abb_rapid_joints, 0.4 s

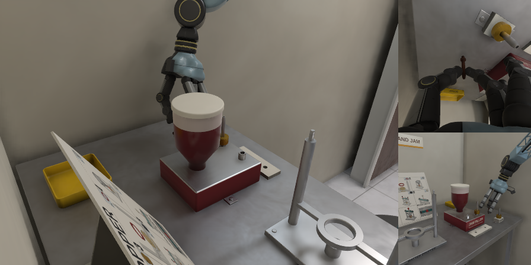R joints 45 57 37 84 -15 42 -148, 829 -202 872, 20 30 -93, -72 69 7, 4, tips 0 -17 175, 30 95 177, 0 10 178, -30 97 176. Torso joints 498. Camera 911 572 1268, -16 -85 -50, -98 18 1
MoveAbsJ [44.8,56.6,37.3,84.4,-14.6,42.2,-148.3], vmax, fine, tool0;
g_MoveTo 3.6;
Set_thumb [0.0,-16.7,175.0];
Set_index [30.3,94.7,176.6];
Set_middle [0.0,10.2,177.5];
Set_ring [-30.3,97.3,175.7];
Set_torso [498.2];

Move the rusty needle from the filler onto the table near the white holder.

MoveAbsJ [45.3,56.7,37.5,85.5,-14.7,40.5,-148.6], vmax, fine, tool0;
g_MoveTo 0.5;
Set_thumb [0.0,-8.7,171.9];
Set_index [30.3,95.1,176.4];
Set_middle [0.0,-2.4,172.4];
Set_ring [-30.3,97.0,175.9];
